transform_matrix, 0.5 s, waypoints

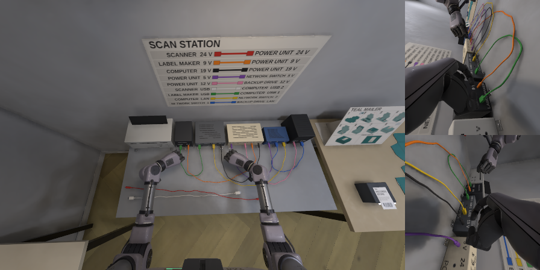R 459 -183 96, 73 7 -68, 7 98 18, 5, tips 15 32 108, 22 61 109, 5 44 74, -11 40 66, -27 38 60. L 449 159 96, 64 -4 -77, -14 98 -17, 5, tips 15 -32 109, 22 -61 110, 5 -44 74, -11 -40 66, -27 -38 59. Base. Head 0 66. Camera 219 0 934, 41 0 -91, 0 -100 0
right matrix: -0.684 0.074 0.726 0.459 0.185 0.980 0.074 -0.183 -0.706 0.184 -0.684 0.096; gripper: 0.005; thumb: 0.015 0.032 0.108; index: 0.022 0.061 0.109; middle: 0.005 0.044 0.074; ring: -0.011 0.040 0.066; little: -0.027 0.038 0.060
left matrix: -0.758 -0.137 0.638 0.449 -0.214 0.976 -0.044 0.159 -0.616 -0.170 -0.769 0.096; gripper: 0.005; thumb: 0.015 -0.032 0.109; index: 0.022 -0.061 0.110; middle: 0.005 -0.044 0.074; ring: -0.011 -0.040 0.066; little: -0.027 -0.038 0.059
base: 0.000 0.000 0.000
head: -0.002 1.152

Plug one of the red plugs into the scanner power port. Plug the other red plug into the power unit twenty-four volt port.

right matrix: -0.679 0.321 0.660 0.434 0.356 0.931 -0.086 -0.210 -0.642 0.176 -0.746 0.094; gripper: 0.010; thumb: 0.015 0.029 0.108; index: 0.022 0.064 0.109; middle: 0.005 0.044 0.073
left matrix: -0.769 -0.342 0.540 0.430 -0.321 0.937 0.136 0.190 -0.552 -0.069 -0.831 0.094; gripper: 0.010; thumb: 0.015 -0.029 0.109; index: 0.022 -0.064 0.110; ring: -0.012 -0.040 0.065
